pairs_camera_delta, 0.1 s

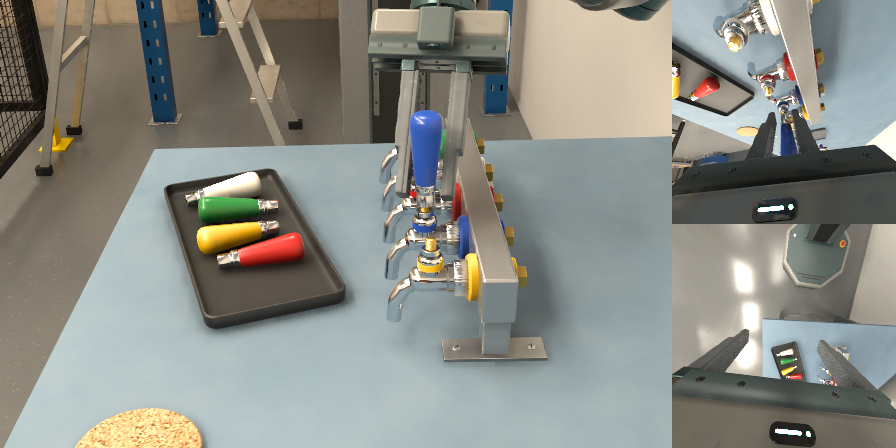R -160 -436 1028, 4 87 49, 99 2 -12, 128. L 84 -36 799, -11 98 -17, 97 7 -23, 30. Camera 471, -4 -87 -48

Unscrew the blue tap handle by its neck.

R: position x=+0 y=+0 z=+0 rotation rx=+0.0 ry=-0.1 rz=+0.1 | L: position x=+3 y=-1 z=-3 rotation rx=+0.7 ry=+23.6 rz=+13.5
